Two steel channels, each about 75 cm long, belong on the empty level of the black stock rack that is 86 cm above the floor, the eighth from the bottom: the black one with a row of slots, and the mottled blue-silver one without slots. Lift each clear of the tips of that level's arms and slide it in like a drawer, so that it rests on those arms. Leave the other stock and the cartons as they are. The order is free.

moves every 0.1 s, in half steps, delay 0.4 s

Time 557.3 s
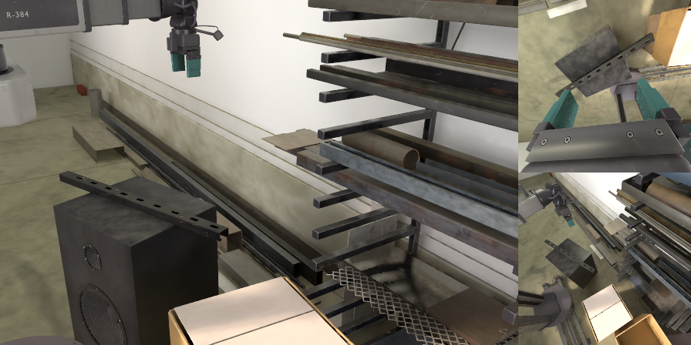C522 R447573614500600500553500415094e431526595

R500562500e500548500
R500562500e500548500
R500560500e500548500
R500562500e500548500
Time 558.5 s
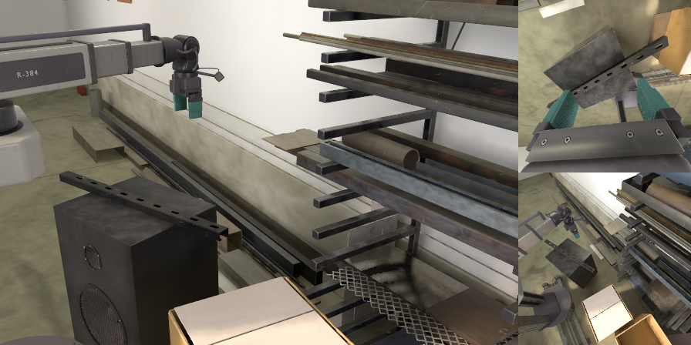C522 R447604614500600500553500415094e431556595

R500560500e500548500
R500560500e500548500
R500560500e500548500
R500560500e500548500
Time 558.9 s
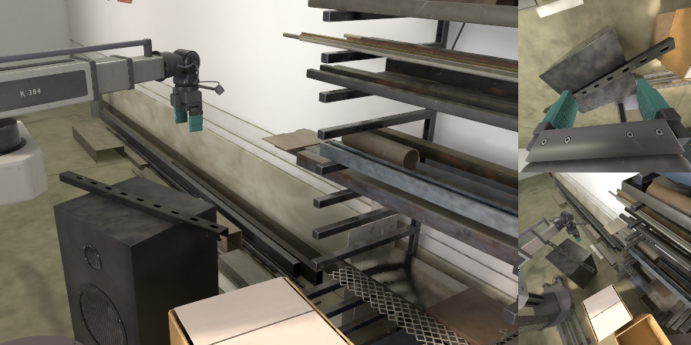C522 R447614614500600500553500415094e431566595

R500564500e500548500
R500562500e500548500
R500560500e500548500
R500560500e500548500
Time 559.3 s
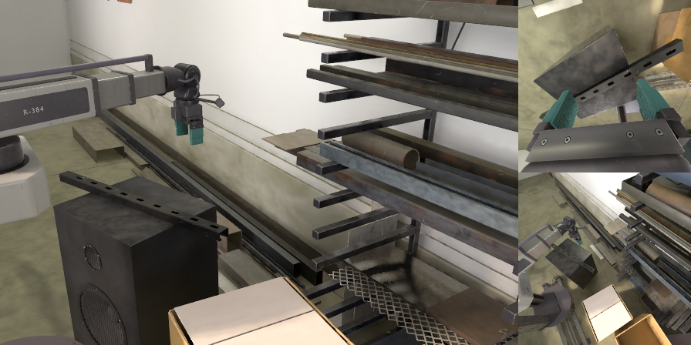C522 R447624614500600500553500415094e431576595

R500562500e500548500
R500560500e500548500
R500562500e500548500
R500560500e500548500
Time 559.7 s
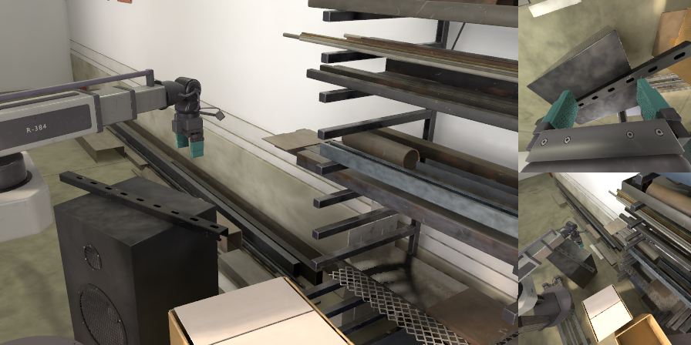C522 R447634614500600500553500415094e431586595

R500560500e500548500
R500560500e500548500
R500558500e500548500
R500552500e500548500
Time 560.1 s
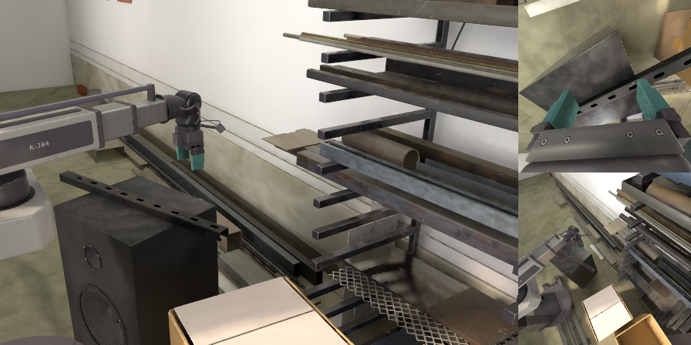C522 R447644614500600500553500415094e431596595

R500544500e500544500
R500534500e500534500
R500522500e500522500
R500512500e500512500
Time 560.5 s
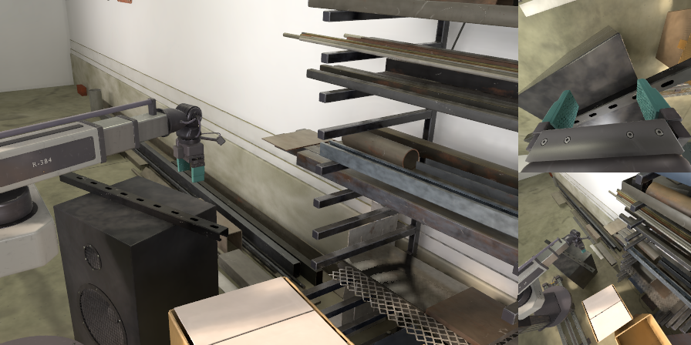C522 R447655614500600500553500415094e431606595

hold
hold
R498500501
R492500501500506500500
